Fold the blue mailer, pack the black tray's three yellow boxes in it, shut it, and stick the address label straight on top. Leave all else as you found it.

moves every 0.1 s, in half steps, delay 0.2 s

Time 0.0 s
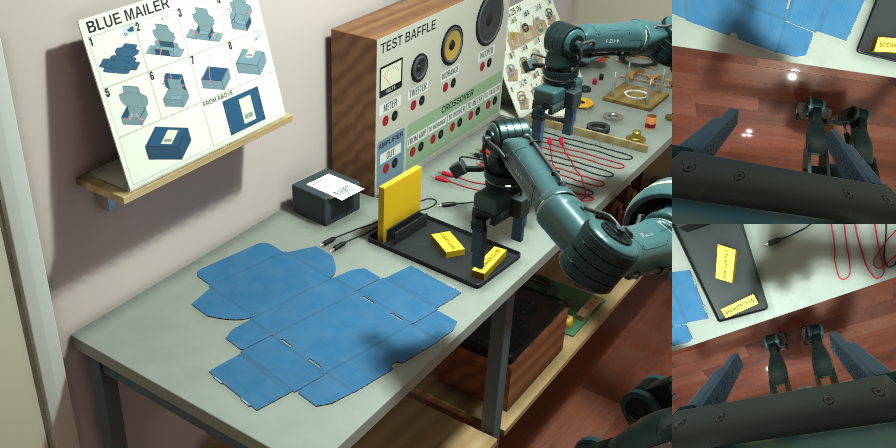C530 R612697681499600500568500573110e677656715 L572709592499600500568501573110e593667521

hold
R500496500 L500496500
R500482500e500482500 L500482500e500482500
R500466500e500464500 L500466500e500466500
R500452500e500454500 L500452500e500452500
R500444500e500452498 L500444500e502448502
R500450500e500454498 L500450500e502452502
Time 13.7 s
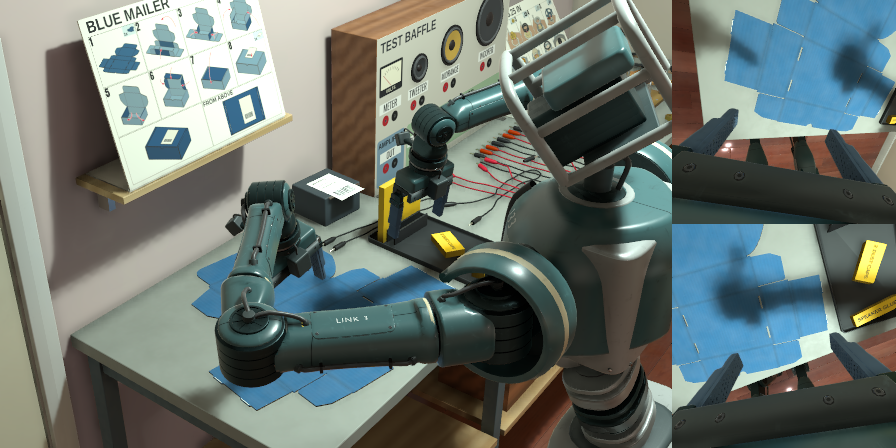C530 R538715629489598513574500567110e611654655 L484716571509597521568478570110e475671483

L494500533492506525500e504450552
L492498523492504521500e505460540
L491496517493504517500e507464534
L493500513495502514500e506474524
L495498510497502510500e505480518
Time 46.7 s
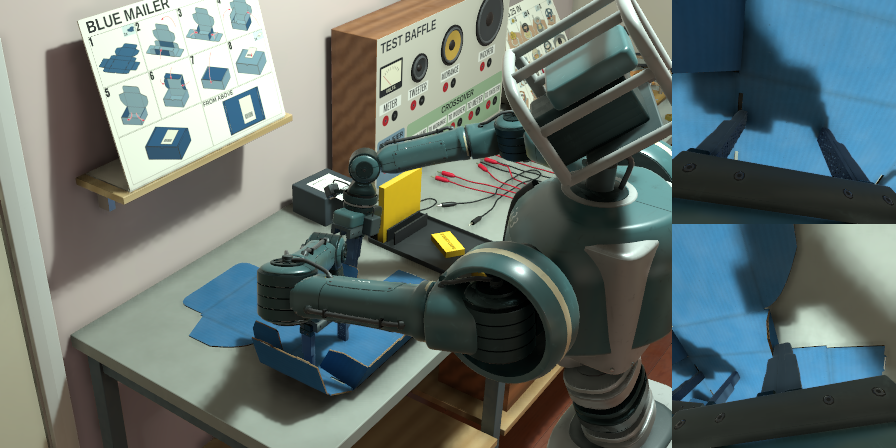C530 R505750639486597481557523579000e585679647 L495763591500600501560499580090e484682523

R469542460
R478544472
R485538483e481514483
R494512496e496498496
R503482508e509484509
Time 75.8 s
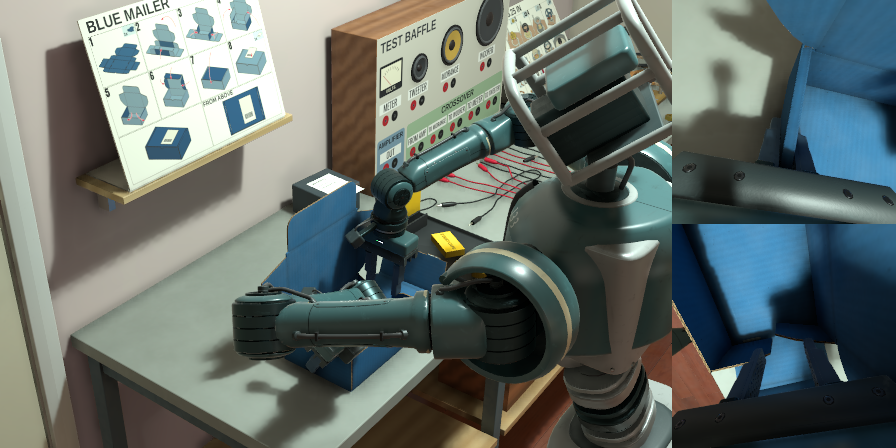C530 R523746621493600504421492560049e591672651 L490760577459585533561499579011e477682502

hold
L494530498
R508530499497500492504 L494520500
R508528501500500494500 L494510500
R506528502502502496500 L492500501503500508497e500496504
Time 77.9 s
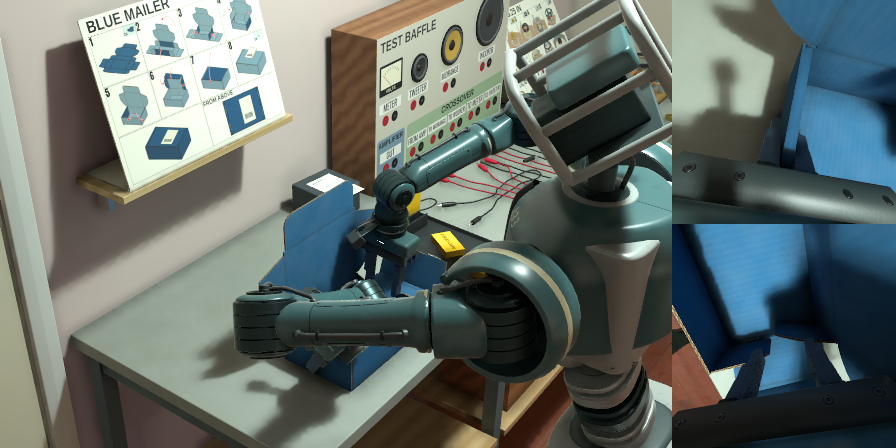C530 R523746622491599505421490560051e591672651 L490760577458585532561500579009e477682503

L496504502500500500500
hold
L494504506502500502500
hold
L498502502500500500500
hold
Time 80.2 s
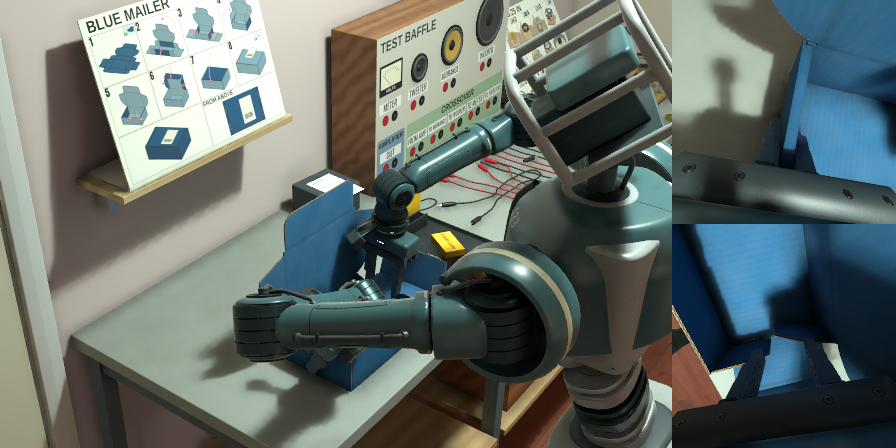C530 R522746621492599506421490560051e591672650 L490760577460586532561500579011e477683502

R512474497498508494460
R514448503498514496464
R523428510494526494500
R533418518491540491500
R538432525489552491500
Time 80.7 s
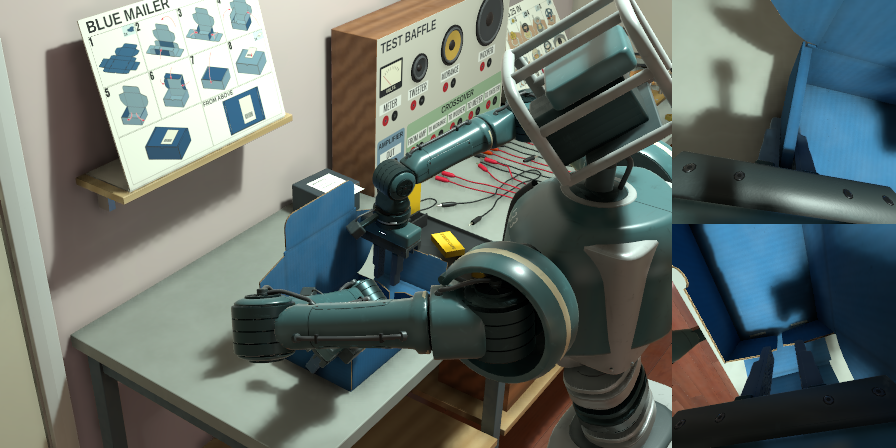C530 R527735621496600503430496571014e594668652 L490760577459585532561500579010e477683502

R536454527489560493500e543480513
R533476534490566495500e547486513
R529486536490568495500
R529492538488568497500
R527494540490568497500
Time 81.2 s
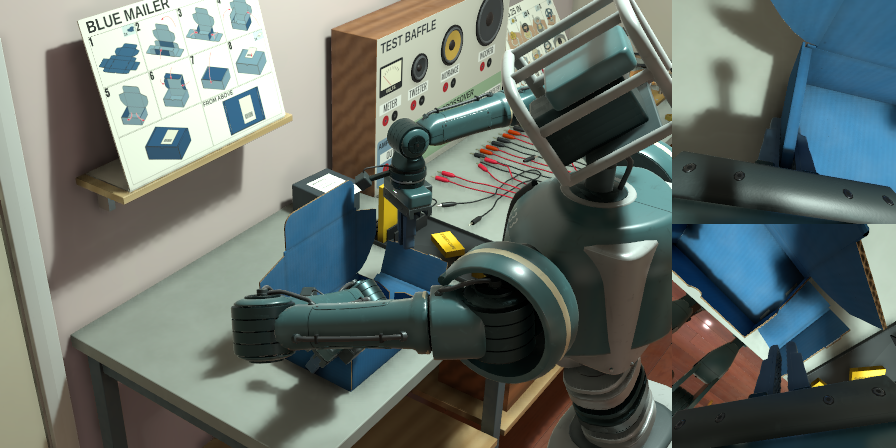C530 R536725628500600494473506596009e606663655 L490760577459585532561500579010e477683502

R525498536490562497500
R521500535492556497500
R516502533494546498500
R515506535494540500500e538502503
R513510535494536502500e534500501
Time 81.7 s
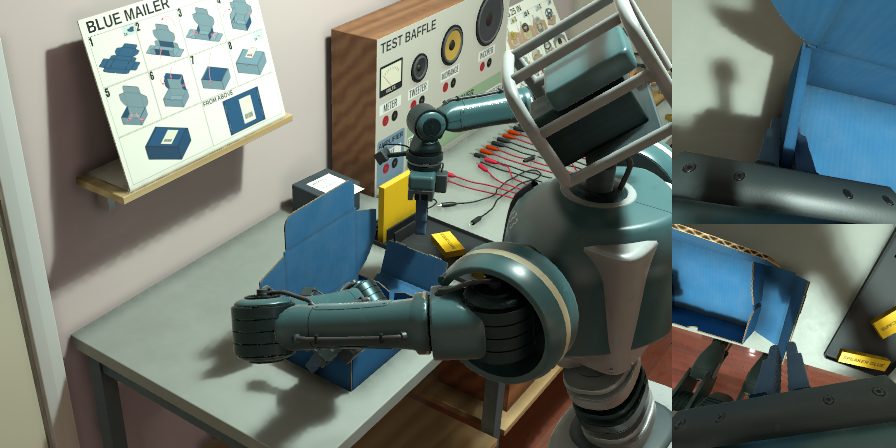C530 R543724638495599486529515595009e618665657 L490760577459585533561500579010e477683502

R511512537494536502500
R509518533494538500500
R506526530494536500500
R508546525494526502500
R508566525494514504500
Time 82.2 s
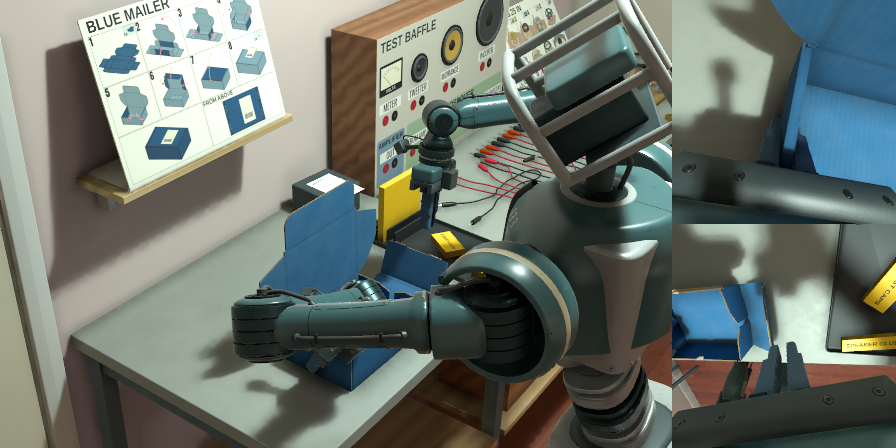C530 R546728646488598483557521580009e626666657 L490760577459585532561500579010e477683502

R505584518492506507500
R503592510492502507500
R502592506492500505500e498528500
R498588504494500504500 Le502512504
R487568491496500504500
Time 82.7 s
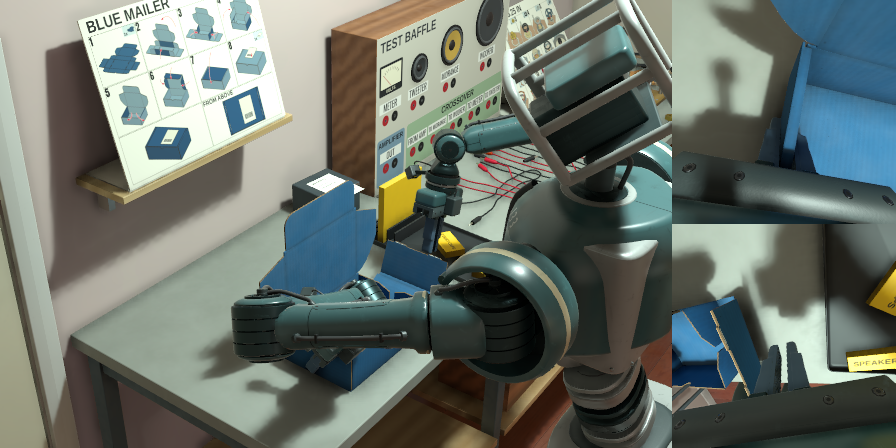C530 R548750650483596477559528576009e629674657 L490760577459585533561499579010e477683502

R478544474496500502500
R471524460
R467504460500500500520
R474482468506500498500
R480462477510500493530
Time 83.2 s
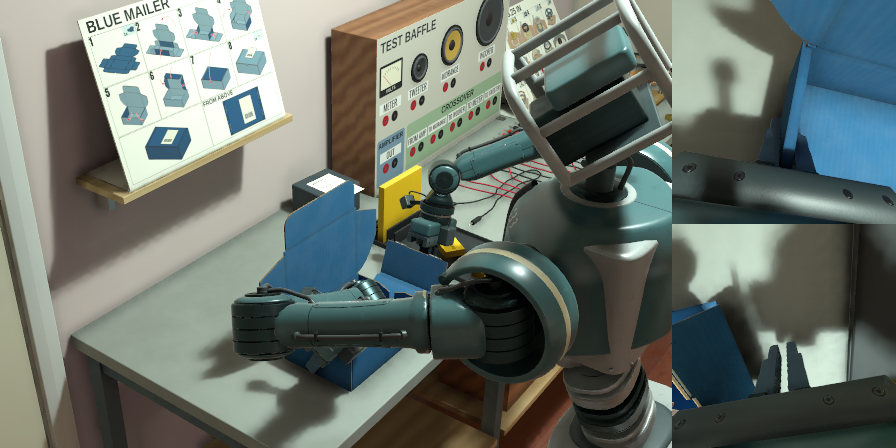C530 R542757642481595476558531575015e622678657 L490760577459585532561500579010e477682502

R483452481511500491500
R480454479511498489540
R478460474515500489533
R476466470517500487500
R471474464517500487500
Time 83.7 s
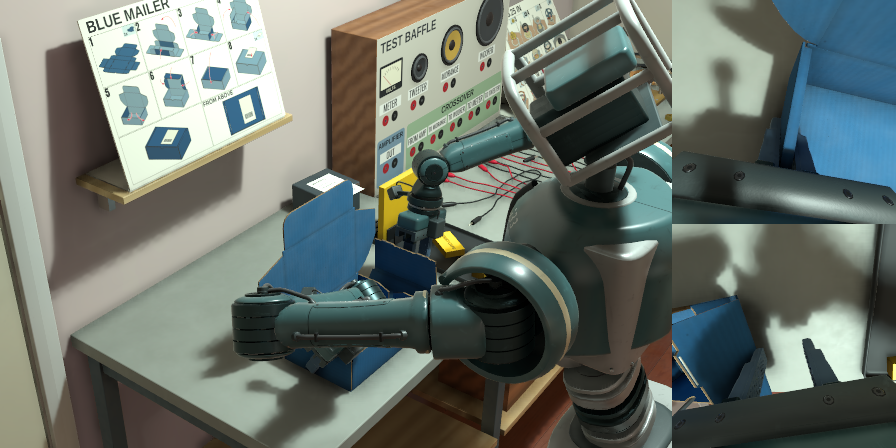C530 R537746636489599487560517578060e615672657 L490760577459585532561500579010e477682502

R469484462517500487500
R467492460515500487500
R467498458511498489500
R465504457506498496500
R467512454502498500500
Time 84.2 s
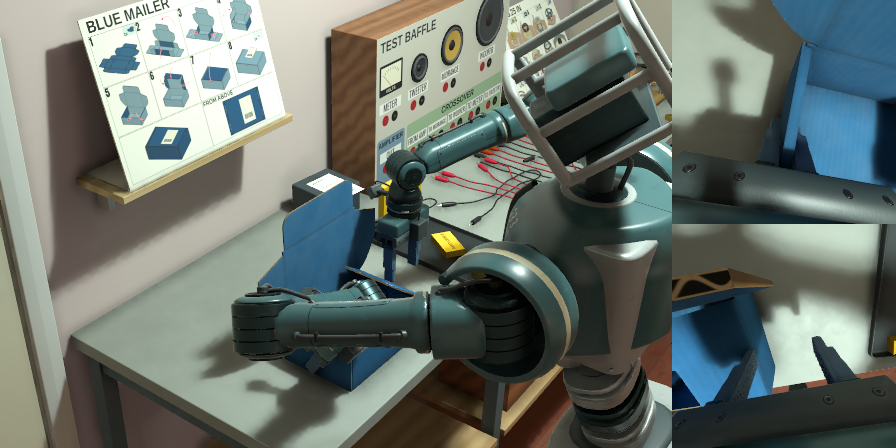C530 R531742627499600500561501579069e598668653 L490760577459585532561500579011e477682502

R474518472507500510500
R483524491516500521500
R490530503520500529500
R492534507522500530500e515506507
R493538509522500530500e508510505
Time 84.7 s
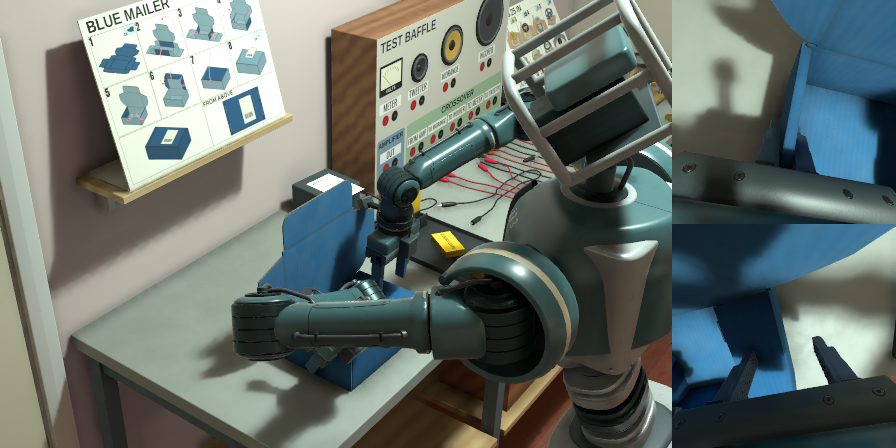C530 R525746621485598512561500579070e593669651 L490760577459585532561500579010e477682502

R492536507522500528500
R494536506522500528500
R494532506520500529500
R496526506516500521500
R498518504511500513460
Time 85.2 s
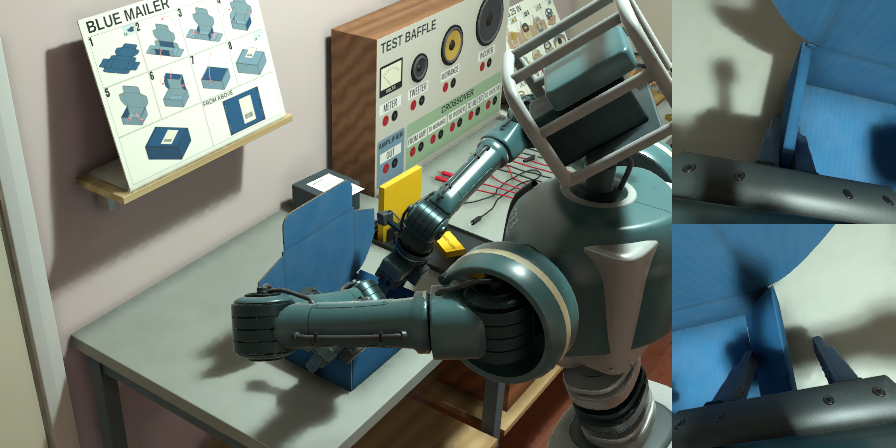C530 R524753622462588529561500579070e595675652 L490760577459585532561500579010e477682502

R498518502507500508460
R498522502502500502460
R498526504500500498460
R500528504500500496460
R500522506502500496465
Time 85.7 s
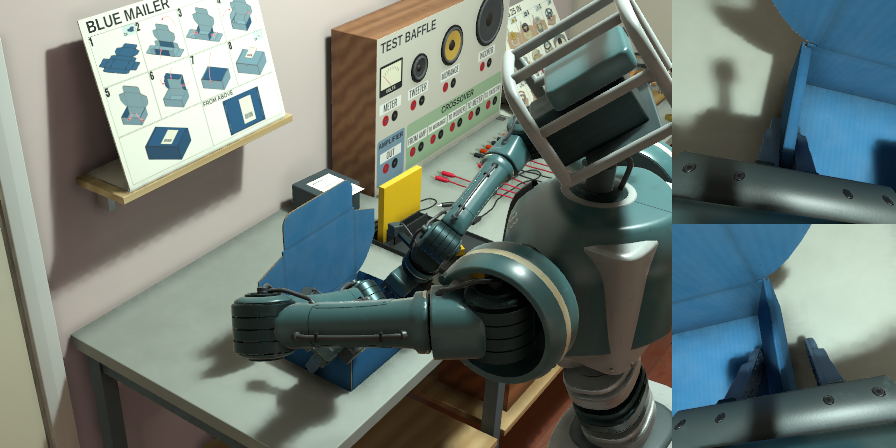C530 R523758621456583533561501579039e595679652 L490760577459585532561500579010e477682502

R502518506
hold
hold
hold
R501512508500500500500
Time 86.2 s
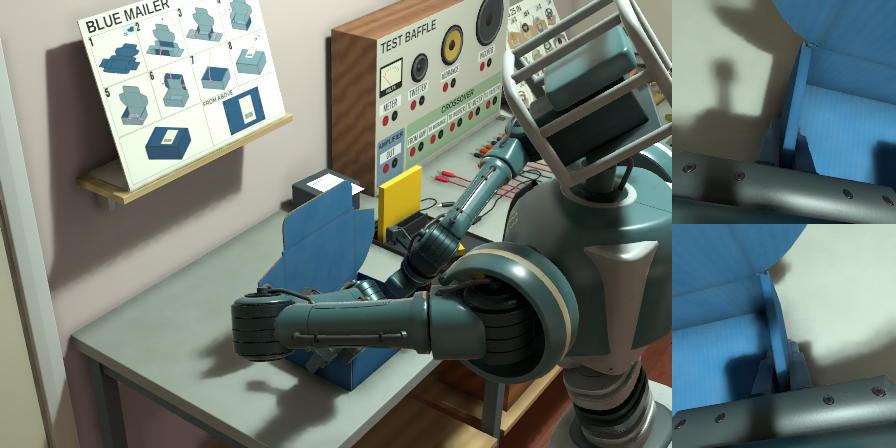C530 R523758621457584533561500579012e594680651 L490760577459585532561499579010e477682502

hold
hold
hold
hold
hold
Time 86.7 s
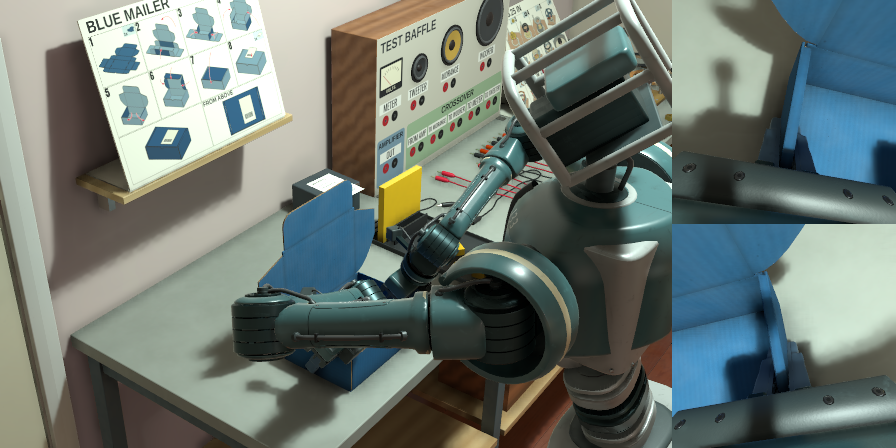C530 R523758621457584533561500579010e594680651 L490760577459585532561499579010e477682502

R500512506
hold
hold
hold
hold
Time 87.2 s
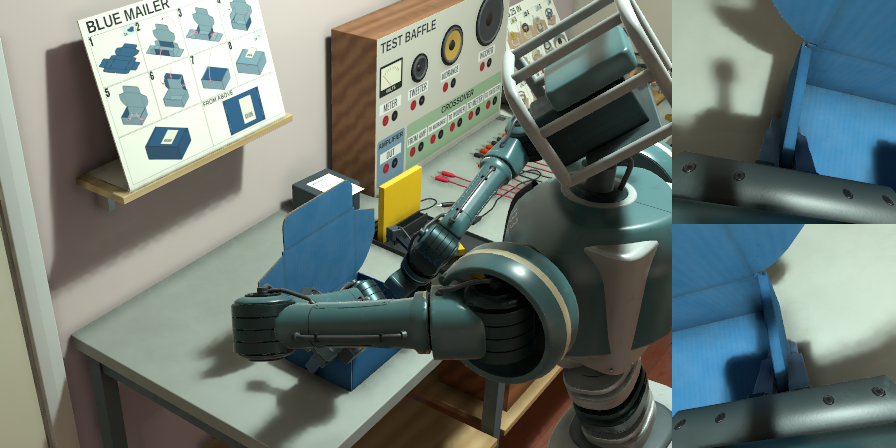C530 R523758621457584533561500579010e594680651 L490760577459585532561499579010e477682502

hold
R500522506
R500532506e496512496
R500544506
R500552506
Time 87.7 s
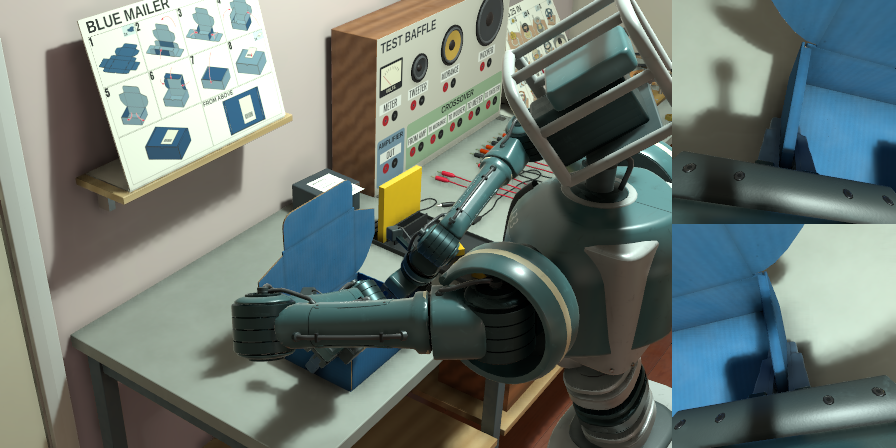C530 R523759622457584533561500579010e594679651 L490760577459585533561500579010e477682502

R500552506
hold
hold
R500524506 L494510498
R500504504502500502533 L496496498502500504532
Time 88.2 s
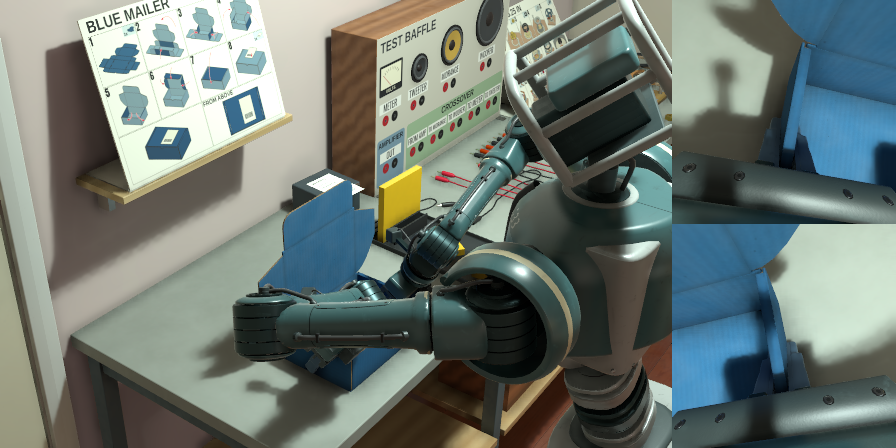C530 R523759621458584533561500579010e594680651 L490760577458585533561499579010e477683502

R502490504 L498484496
R506476498e504484504 L503474492
R519452485 L519452485e495470490
R534432477500500500512 L530432474500500502519
R539420481496504496500 L530420470496506500500
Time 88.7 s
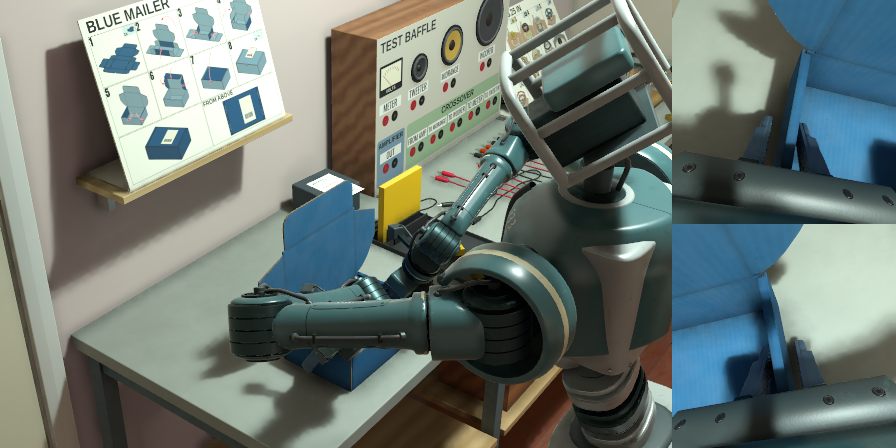C530 R525755620457584533561500579038e595677652 L491754575457584533561500579040e476680500

R534422493491512493500 L520422468492512497500
R525426512481526483500 L500428470481526489500
R518434529470536476500 L484434471469540484500
R513434537464544473500e531456506 L472432472464550481500
R511434541462546471500e522466502 L470430472464552479500
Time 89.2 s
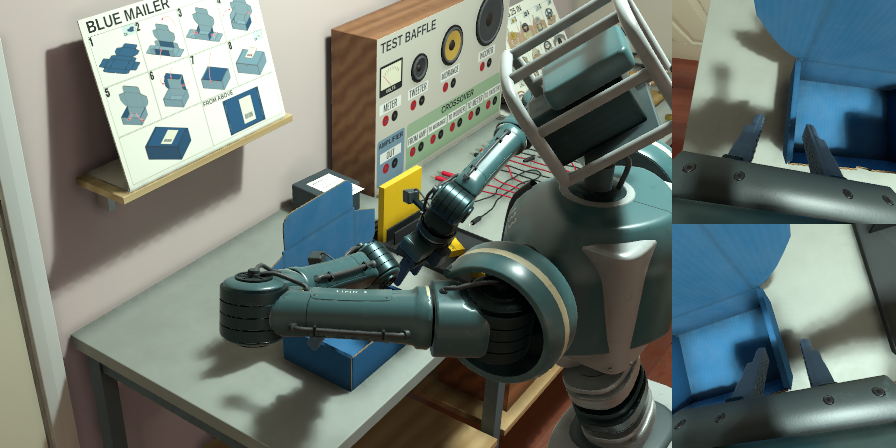C530 R533735621471592527573503568041e603666655 L494734567468590529574505567050e475665490

R509438543462544471500e516474501 L468430470464552479500
R508448550462544473500 L470430470464550479500
R503460568473546482500 L474438472468546480500
R501470588487550491500 L478448478475538484500
R498484604496550496500 L485464483481528489500
